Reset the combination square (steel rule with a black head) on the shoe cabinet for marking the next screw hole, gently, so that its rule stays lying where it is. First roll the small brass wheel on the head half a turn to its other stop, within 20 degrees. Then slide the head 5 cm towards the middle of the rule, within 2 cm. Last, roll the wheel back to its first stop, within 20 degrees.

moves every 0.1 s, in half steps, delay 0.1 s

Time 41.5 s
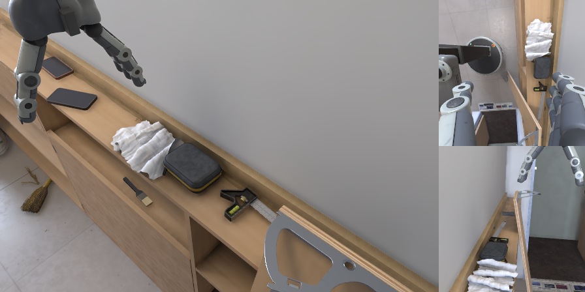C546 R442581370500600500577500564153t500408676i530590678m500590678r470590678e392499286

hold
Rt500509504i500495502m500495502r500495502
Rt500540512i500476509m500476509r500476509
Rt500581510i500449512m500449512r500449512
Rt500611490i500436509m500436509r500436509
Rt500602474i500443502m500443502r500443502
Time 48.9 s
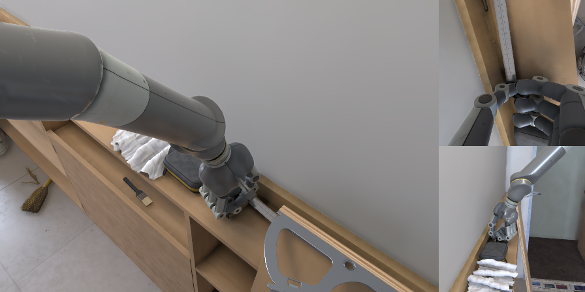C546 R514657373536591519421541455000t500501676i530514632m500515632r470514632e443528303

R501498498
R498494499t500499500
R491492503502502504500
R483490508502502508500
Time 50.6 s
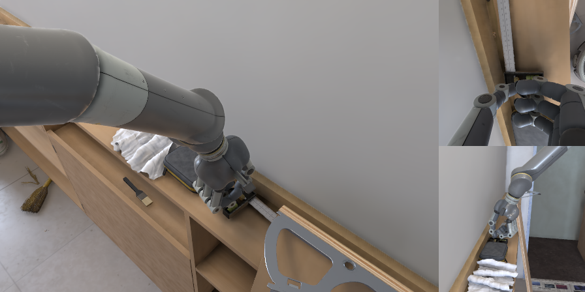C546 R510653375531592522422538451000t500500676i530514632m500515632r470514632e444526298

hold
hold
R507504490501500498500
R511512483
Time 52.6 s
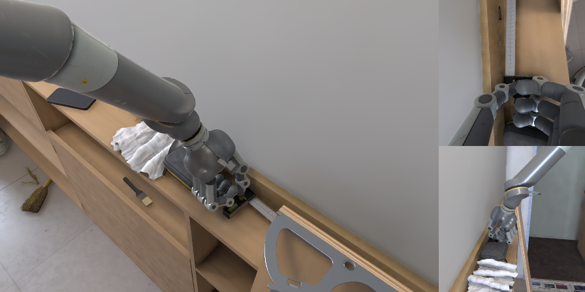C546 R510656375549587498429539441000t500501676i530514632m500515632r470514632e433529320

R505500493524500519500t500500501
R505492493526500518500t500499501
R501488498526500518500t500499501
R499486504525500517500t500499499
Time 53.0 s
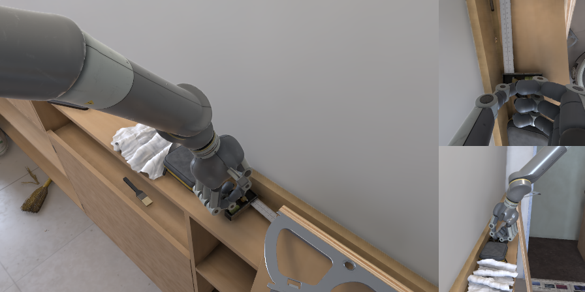C546 R510655374538591513424539448000t500501678i530514632m500515632r470514632e438526308

R499488504517498511500
hold
Rt500499499
hold
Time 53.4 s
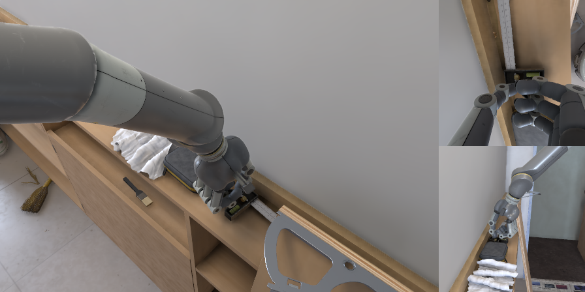C546 R510653375532592523422539451000t500500677i530514632m500515632r470514632e443526299

hold
hold
hold
R507504490499500502500
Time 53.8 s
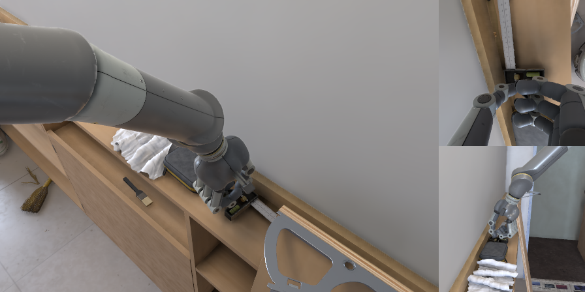C546 R510653375532592523422539451000t500500676i530514632m500515632r470514632e443526298

R514506480
R514506480
R507508486
R501518496499500502500
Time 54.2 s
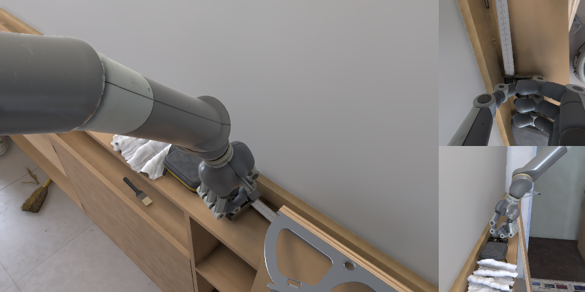C546 R513655372531592522422538451000t500500676i530514632m500515632r470514632e445527297

R496530502
R491536506
R487546505
R489548502t500500502
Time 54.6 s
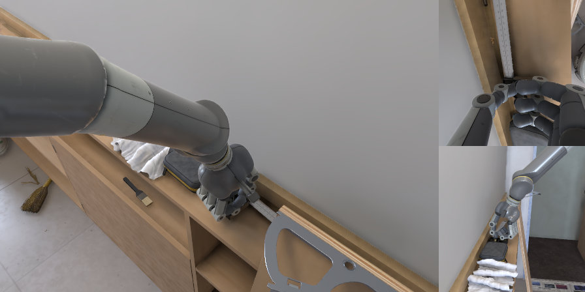C546 R512656372532592523422539451000t500500674i530514632m500515632r470514632e446528298

R491548499
R491546499495500504500
R491546499492502502500t500501503e497514537
R493546500485502497500
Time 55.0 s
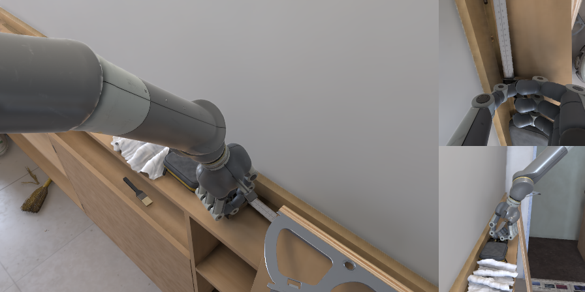C546 R511657373533592522423540451000t500500674i530514632m500515632r470514632e445528299

R493544500480500494500t500501504
R494544498478500493500
R494544498478502490500t500500504
R497544498476502489500
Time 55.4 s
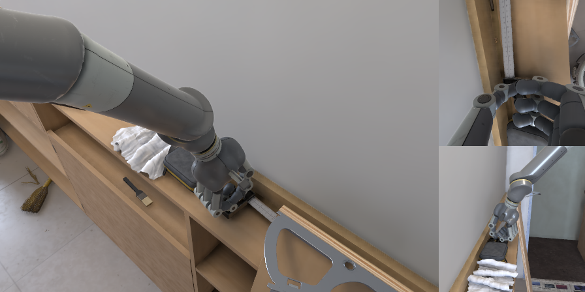C546 R511656374541591511426540446000t500501675i530514632m500515632r470514632e439527309

R497542498477500491500
R499542497480500494500t500499503
R501540496485500494500t500498503
R502534494493502500500t500498503
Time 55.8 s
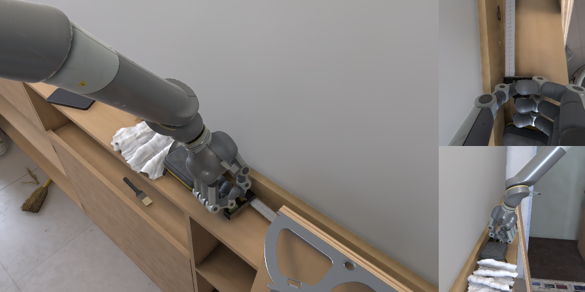C546 R510657374549587498430538440000t500501676i530514632m500515632r470514632e433528319

R503524492503502507500
R504514491514500512500t500498502
R505506493519500515500t500498502
R505498493522500517500
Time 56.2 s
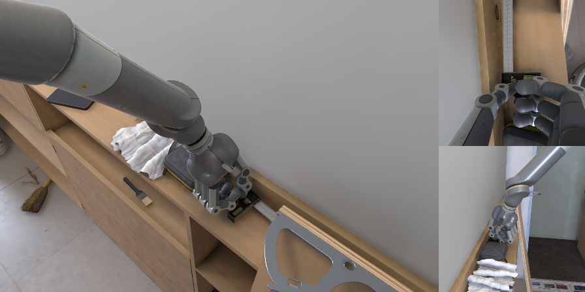C546 R511657373546589502428539442000t500499678i530514632m500515632r470514632e433528318

R503488495525500517500t500498501
R504484498526500518500t500499500
R502484501525500517500t500501498
R501490503515500510500t500502497
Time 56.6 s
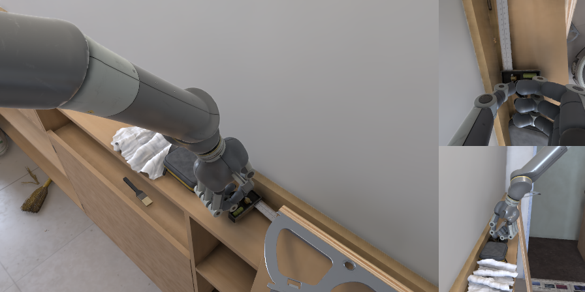C546 R511654373534592518423539449000t500498679i530514632m500515632r470514632e440526304

R501494503
hold
hold
hold
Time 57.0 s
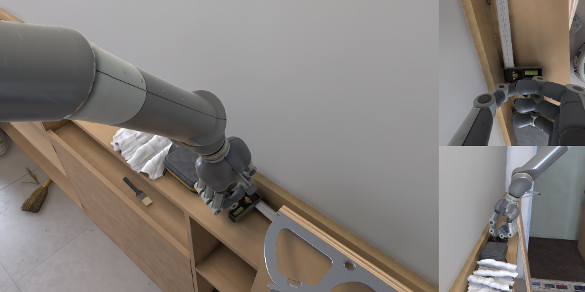C546 R511653374532592522422539451000t500500676i530514632m500515632r470514632e443526299

hold
R508504488
R516508480
R518508481
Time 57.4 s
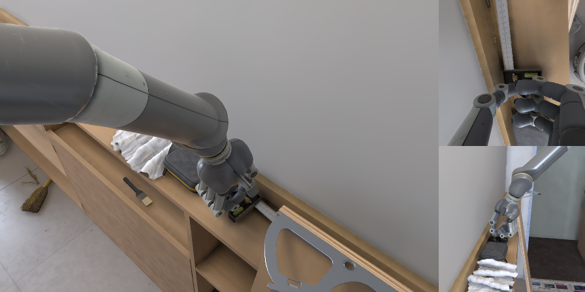C546 R512654372532592522422538451000t500500676i530514632m500515632r470514632e443526298

R512508489502498501500
R503518495
R497528498
R492534502497500498500
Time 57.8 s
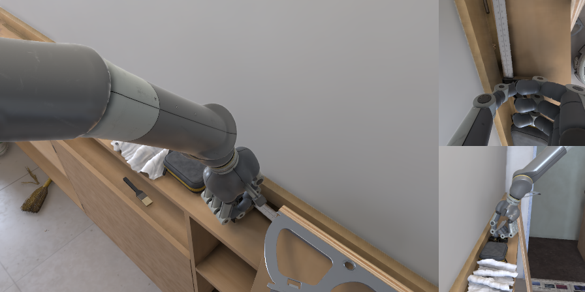C546 R515656370531592523422539451000t500500675i530514632m500515632r470514632e446528296

R491544503494500498500
R491546503t500501501
hold
Rt500502502
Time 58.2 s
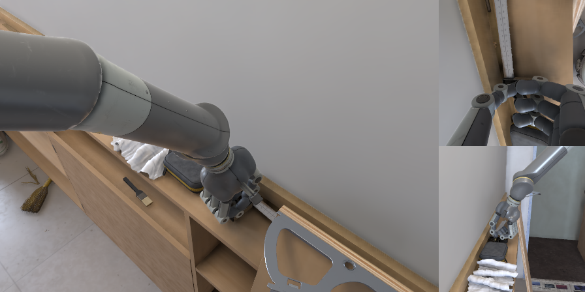C546 R514656371534591522424541450000t500500674i530514632m500515632r470514632e445527299

hold
R493544495493502503500
R492546497487502498500
R491546499480500494500t500502503
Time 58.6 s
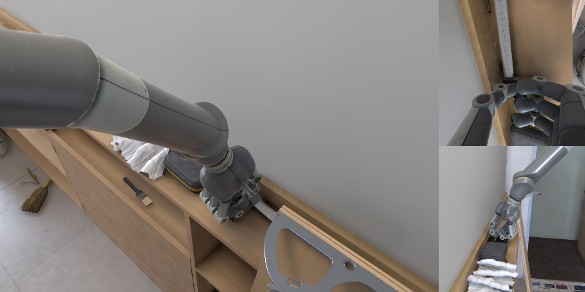C546 R514656371536591521424541450000t500500674i530514632m500515632r470514632e444527300

R492546502477500491500
R492546502477500491500t500502503e476520574
R494548498483502496500t500501503e488522553
Rt500501503e505522528
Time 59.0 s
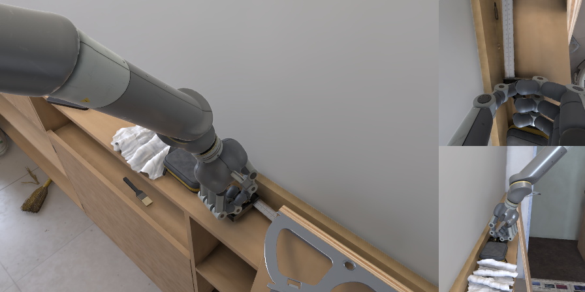C546 R513656372544589508428541444000t500500675i530514632m500515632r470514632e437526312

hold
Rt500500503
R499548494
R499538494
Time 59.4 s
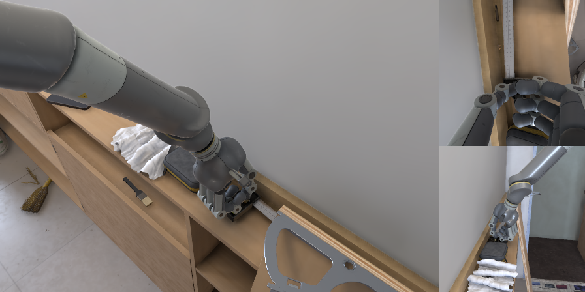C546 R513656372545589507428541444000t500501676i530514632m500515632r470514632e435526314

R501524496
R502510497500500507500t500499502
R504496498504500508500t500498502
R504492498510500510500t500499501
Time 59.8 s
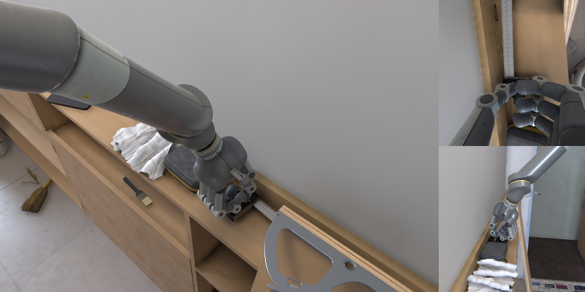C546 R513655372542590508427539444000t500501678i530514632m500515632r470514632e436526312

R502492501518500512500t500499500
R499492502521500515500t500500498
R500494500520500514500
R500496500512500508500t500500498
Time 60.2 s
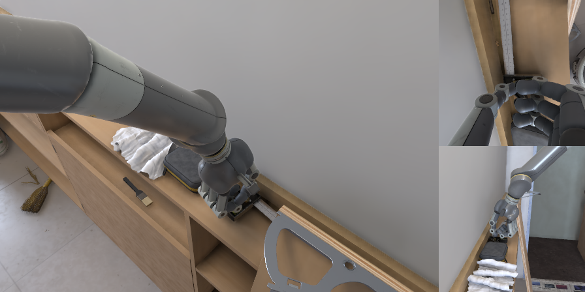C546 R513654372534592519423539450000t500500677i530514632m500515632r470514632e441526302

R499496502
hold
hold
hold
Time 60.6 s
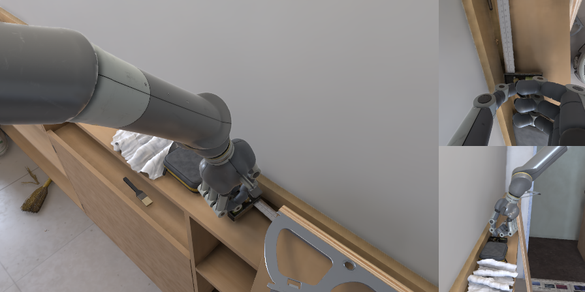C546 R513653372532592522422539451000t500500676i530514632m500515632r470514632e443526298

hold
R498502503501512498500
R498502506501526496500
R499500509499530494500
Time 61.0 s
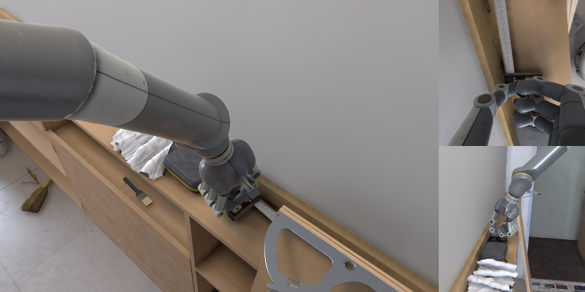C546 R513653372534592521419540456000t500500676i530514632m500515632r470514632e443525300

R499498509497530493500
R499500504497532493500e460500558
R498500506499528494500
R498500506501518496500
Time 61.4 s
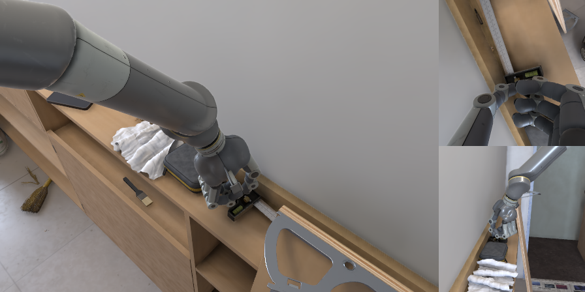C546 R513653374541590511413543476000t500500676i530514632m500515632r470514632e435525311

R500502500499506497500
hold
hold
hold
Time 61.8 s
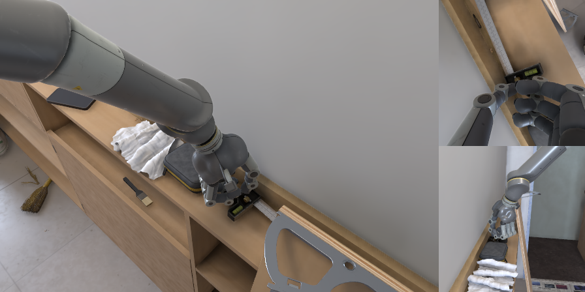C546 R513653374543590509413544480000t500500676i530514632m500515632r470514632e433525315

hold
R502506489
R504514483499502502500
R502524487
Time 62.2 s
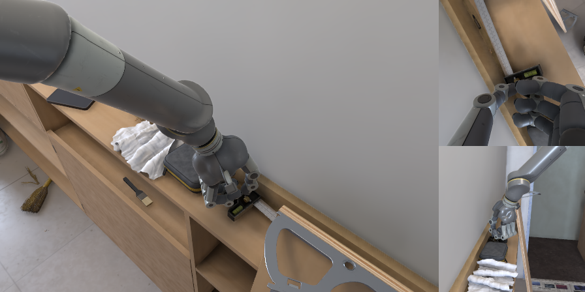C546 R514654373543590508412544480000t500500676i530514632m500515632r470514632e433525315

R499532494
R497536493502500501500
R498546492505500503500
R500546490508500506500
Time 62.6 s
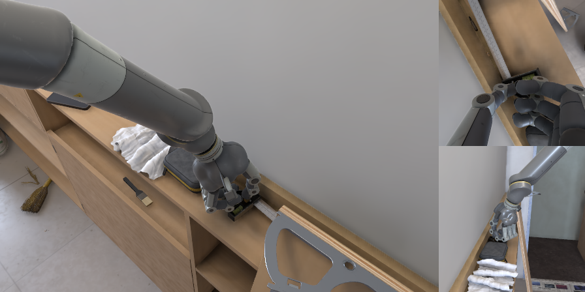C546 R514656372544589510413545481000t500499675i530514632m500515632r470514632e434526316

R500542490513500509500t500502501
R501542488517500511500
R501540488518500512500
R501538488517500511500t500503502
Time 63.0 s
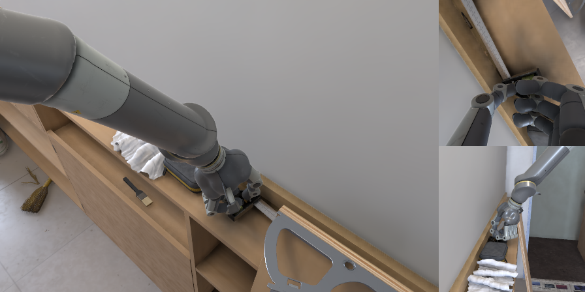C546 R514657371541588523412545487000t500498675i530514632m500515632r470514632e436525310

R500536490518500510500
R498536492515500510500t500504502
R500534493510500510500
R499528494503502507500
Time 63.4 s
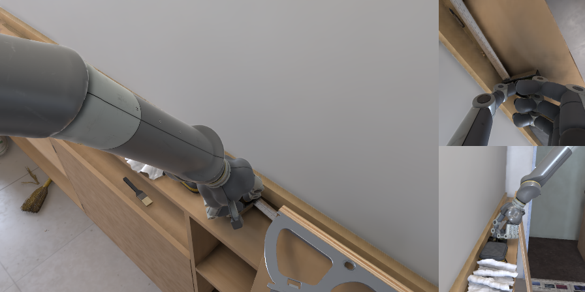C546 R514657370537586535410543492000t500498677i530514632m500515632r470514632e442525299

R498522499492502504500
R498514503483500500500t500505499
R499508504477500499500
R499500504475500497500
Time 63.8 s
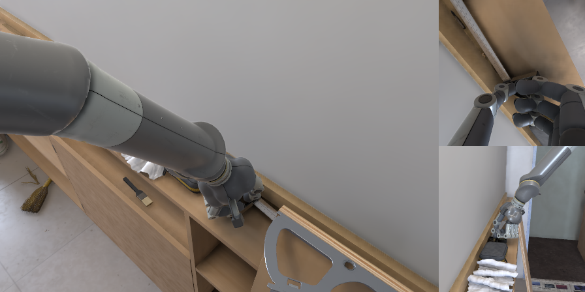C546 R515656370538587530410542491000t500499678i530514632m500515632r470514632e442525299

R500492507472500495500t500503499
R495488518471500492500
R491488528475500490500t500499499
R491490520483502493500t500498499
